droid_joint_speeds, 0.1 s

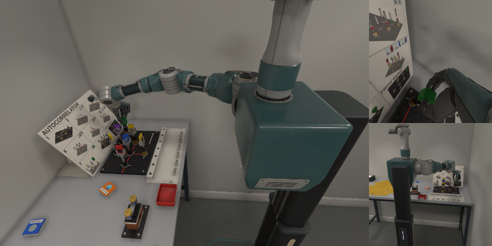R joints 83 39 -98 43 59 -81 101, 668 -467 127, 1 2 -100, 0 -100 -2, 36, tips 14 21 124, 24 71 125, 6 71 125, -10 42 56, -22 42 51. Torso joints 798. Base. Camera 207 386 698, 10 -81 -57, -99 -9 -5

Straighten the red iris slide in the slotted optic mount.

[0.33, 0.49, -0.04, 0.88, -0.06, 0.02, -0.40, 0.39, 0.005, -0.028, 0.000, 0.000, 0.030, 0.000, 0.000, 0.034, 0.000, 0.000, -0.002, 0.017, 0.000, -0.001, 0.016, 0.007, 0.000, 0.000, 0.00]
